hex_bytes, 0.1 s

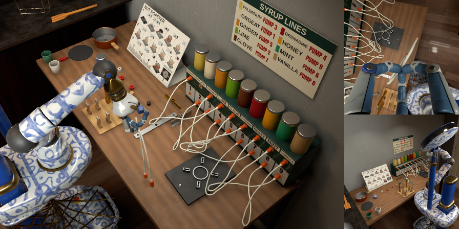R -124 947 754, 34 93 -14, -89 28 -35, 2, tips 0 -10 133, 7 6 133, -7 5 133. Base. Camera 1324, 0 76 65, 100 0 0

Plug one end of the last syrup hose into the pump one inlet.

800800800800800800FFF800800800800800800800800800800800800
